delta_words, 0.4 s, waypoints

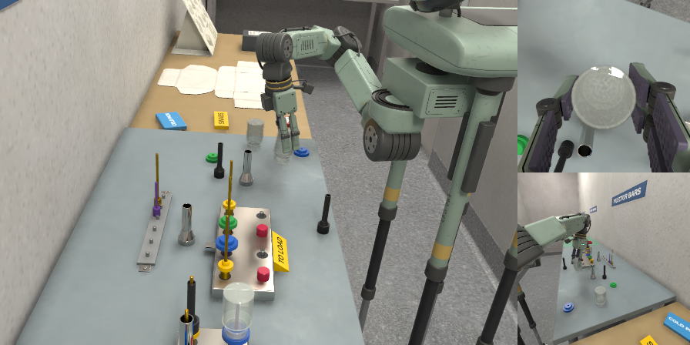R 114 584 1273, 21 97 7, 31 0 -95, 49. Base. Camera 715, 3 47 88, 100 -7 0

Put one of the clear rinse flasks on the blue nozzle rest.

R left 7 up 62 near 61 tipnear 7 ccw 37 tipleft 9 close 2
